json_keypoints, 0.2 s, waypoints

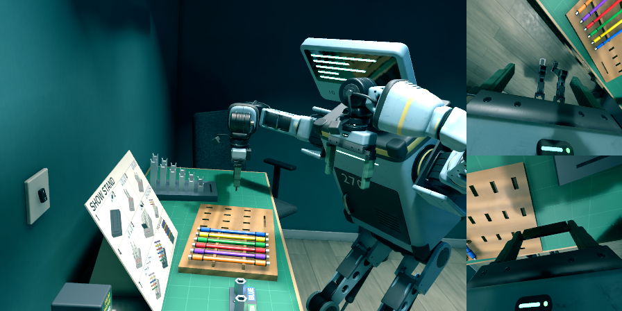R 385 -346 114, 0 0 -100, -51 -86 0, 89. L 398 169 289, 0 0 -100, 0 -100 0, 110. Base. Camera 1175 856 601, -52 -81 -27, -85 52 6
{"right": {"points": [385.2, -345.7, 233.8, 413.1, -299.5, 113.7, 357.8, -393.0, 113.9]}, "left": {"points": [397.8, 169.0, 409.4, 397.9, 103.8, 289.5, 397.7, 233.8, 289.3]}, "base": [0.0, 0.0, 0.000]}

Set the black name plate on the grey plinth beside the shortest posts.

{"right": {"points": [389.3, -398.9, 228.8, 413.6, -356.2, 108.7, 365.5, -442.6, 108.9]}, "left": {"points": [398.1, 169.0, 409.4, 398.2, 103.9, 289.5, 398.0, 233.9, 289.4]}, "base": [0.1, 0.0, 0.000]}
